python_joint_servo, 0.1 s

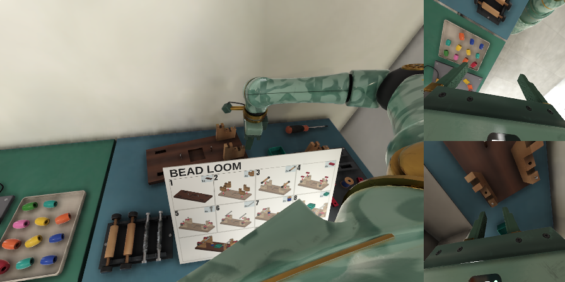R joints 67 68 -85 106 100 -88 11, 400 -363 102, 0 0 -100, 82 -57 0, 36. L joints 98 71 -84 126 144 -125 0, 342 310 310, -7 0 -100, -99 16 7, 110. Torso joints 426. Base. Head -31 50. Camera 105 -39 612, 55 -32 -77, -51 -86 0
right.servo_j([1.164, 1.180, -1.484, 1.857, 1.748, -1.543, 0.199])
right.gripper.move(0.036)
left.servo_j([1.716, 1.241, -1.459, 2.197, 2.522, -2.177, 0.009])
left.gripper.move(0.110)
torso.move(0.426)
base.move(0.000, 0.000, 0.000)
head.move(-0.535, 0.881)

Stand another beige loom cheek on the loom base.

right.servo_j([1.164, 1.307, -1.476, 1.884, 1.782, -1.516, 0.568])
head.move(-0.537, 0.879)
